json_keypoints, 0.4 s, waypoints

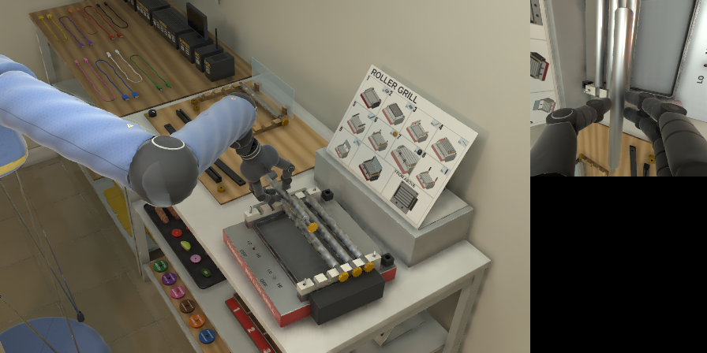R 696 -537 1051, 46 -8 -88, -87 15 -47, 18, tips 0 -22 176, 15 18 178, -15 18 178. Base. Camera -150 -1535 2160, 48 61 -63, 78 -62 0
{"arm": {"points": [640.8, -527.8, 1157.6, 712.4, -539.8, 1060.2, 679.5, -534.1, 1042.6], "thumb": [0.0, -22.0, 176.3], "index": [15.2, 18.3, 177.7], "middle": [-15.2, 18.2, 177.8]}, "base": [0.0, 0.0, 0.000]}

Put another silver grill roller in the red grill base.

{"arm": {"points": [598.6, -633.2, 1138.6, 664.7, -645.2, 1038.5, 644.8, -641.5, 1027.6], "thumb": [0.0, 3.2, 164.9], "index": [15.2, 0.4, 170.1], "middle": [-15.2, 0.2, 170.3]}, "base": [0.0, -0.1, 0.000]}
